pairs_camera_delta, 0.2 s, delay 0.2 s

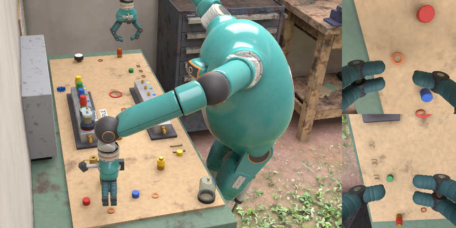R -193 -319 1998, -5 85 52, -96 10 -25, 32, tips 0 -25 129, 12 24 130, -12 24 130. L -178 241 1342, -5 85 52, -10 -52 85, 32, tips 0 25 129, 12 -24 131, -12 -24 131. Base. Camera 973, 5 -85 -52

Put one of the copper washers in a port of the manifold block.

R: position x=+0 y=+0 z=+0 rotation rx=+0.0 ry=-0.1 rz=+0.0 grip=-1 thumb thumb_x=+0 thumb_y=+0 thumb_z=+1 index index_x=+0 index_y=+0 index_z=+0 middle middle_x=+0 middle_y=+0 middle_z=+0 | L: position x=-1 y=+26 z=+15 rotation rx=+0.5 ry=-0.4 rz=-0.3 thumb thumb_x=+0 thumb_y=+0 thumb_z=+1 index index_x=+0 index_y=+0 index_z=+0 middle middle_x=+0 middle_y=+0 middle_z=+0
